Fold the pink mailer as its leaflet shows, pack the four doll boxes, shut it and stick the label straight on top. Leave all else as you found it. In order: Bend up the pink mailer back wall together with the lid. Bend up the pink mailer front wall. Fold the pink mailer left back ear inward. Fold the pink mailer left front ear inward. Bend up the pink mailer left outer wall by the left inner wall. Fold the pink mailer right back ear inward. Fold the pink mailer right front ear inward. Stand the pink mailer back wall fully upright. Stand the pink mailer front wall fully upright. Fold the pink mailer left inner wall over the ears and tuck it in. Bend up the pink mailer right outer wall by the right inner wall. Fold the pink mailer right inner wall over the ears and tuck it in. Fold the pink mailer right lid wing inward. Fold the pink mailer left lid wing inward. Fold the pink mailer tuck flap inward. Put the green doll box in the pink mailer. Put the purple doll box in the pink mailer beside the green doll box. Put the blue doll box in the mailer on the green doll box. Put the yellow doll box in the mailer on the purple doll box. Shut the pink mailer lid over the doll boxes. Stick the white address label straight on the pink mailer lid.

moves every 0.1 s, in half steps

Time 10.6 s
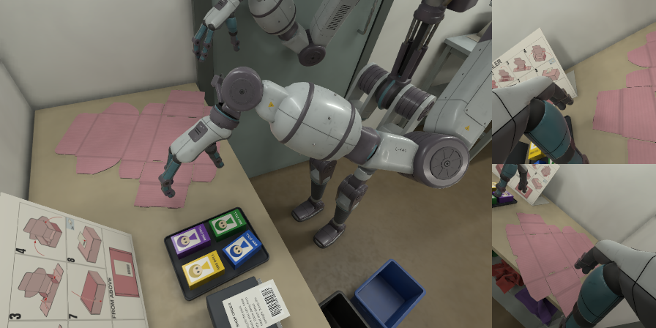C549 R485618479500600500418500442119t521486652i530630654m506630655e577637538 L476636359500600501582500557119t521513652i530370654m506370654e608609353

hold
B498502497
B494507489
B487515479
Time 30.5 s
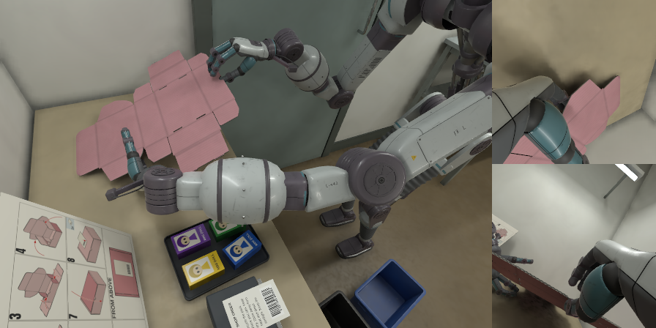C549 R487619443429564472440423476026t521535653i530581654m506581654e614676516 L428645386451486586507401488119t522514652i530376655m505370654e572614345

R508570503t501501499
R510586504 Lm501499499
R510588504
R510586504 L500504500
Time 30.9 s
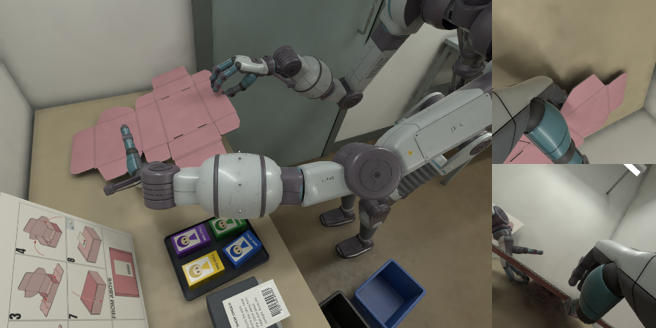C549 R489635444429564472441423476025t521535653i530581654m506581654e628677518 L428645388451487586506401489119t522514652i530376655m506371654e571614347

R509588505
R508588503t500500501 Lm500497500
R510586504
R510586504 Li500494498
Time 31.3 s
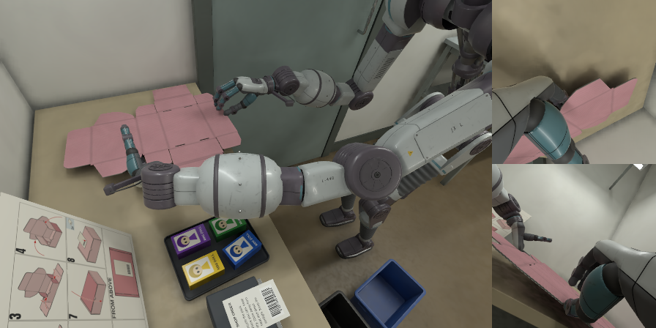C549 R491654445429564472441423476026t521535653i530581654m506581654e639678519 L428645388451487586506401489119t522514652i530376655m506370655e571614347

R513582505 Li500493498
R532562504 Li500493497
R554538504 Li500494498
R572514501
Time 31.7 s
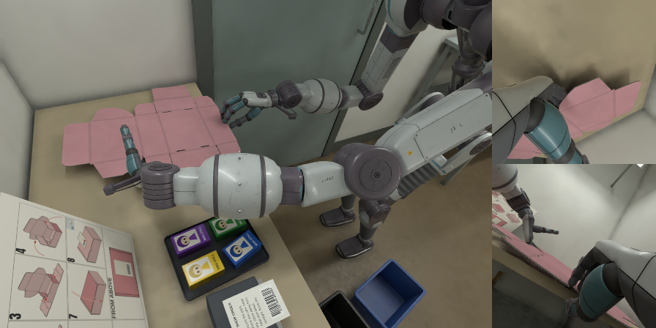C549 R498668446429564472441423476026t521535654i530581654m506581654e651677519 L428645388451487586506401489119t522514652i530368652m506370655e571614346

R576492495
R551460477 Li499502501
R516434461t500502500i500499500m500499500 Lm500498499
R483436448t500504499 Li500503501
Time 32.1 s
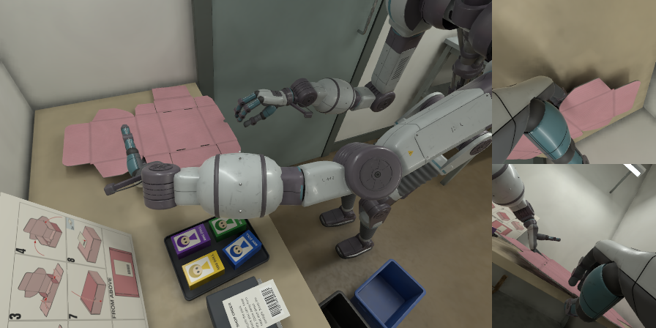C549 R509660442428564472441423477025t521536654i530581654m506581654e660677514 L428645388451487586507401489119t522514652i529368653m506369655e571614347

R464458443500500500500t500508498i500496499m500498499 Lm500498499
R443480439499500503500t500503500i500498500m500498500 Li500502501
R430496435t500502500i500496500m500496500
R423504434499500503500t500501501 Li500502501
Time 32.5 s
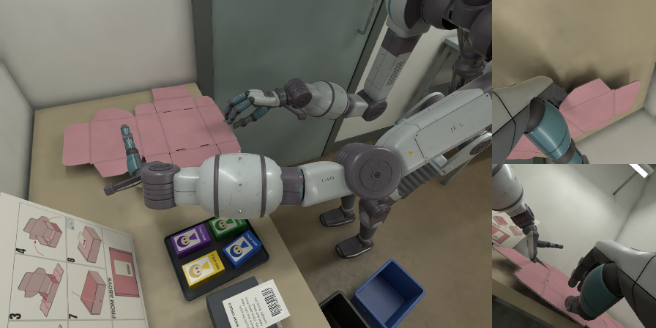C549 R498654429428563472441422477017t521541653i530578654m506579654e647680500 L428645388451487586506401489119t522514652i530370653m506370655e571614347

R428504441497500503500t500503500i500496500m500496500
R456502462i500496500m500496500
R486502486t500501500i500499500m500501500
Rt500508498i500496499m500498499
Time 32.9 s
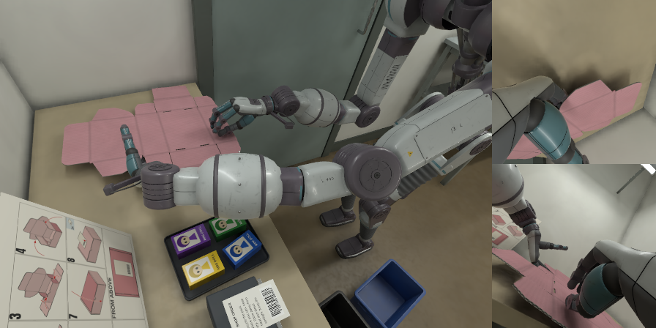C549 R488655420427562471442421478010t522543653i530573654m506575654e638681492 L428645388451487586506401489119t522514652i530371654m506370655e571614346

Rt499500500i500499500m500499500
Rt500501500i500499500m500499500 Li500499500
Rt501506498i500495498m500498499
R477506492t500500501i500499501m500498501
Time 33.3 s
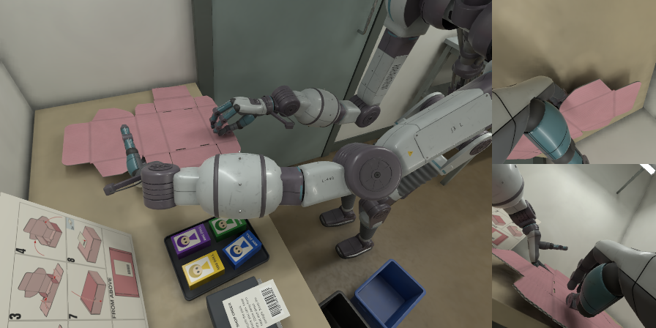C549 R489654420427562471443421478005t522547652i530571654m506574654e638681492 L428645388451487586506401489119t522514652i530371654m506370654e571614347

R443514478t500499500i500501500m500501500 Li501499500
R417518465t500506498i500497499m500498499
R409520462t500500501i500498500m500498500
R427526469t500500501m500497501
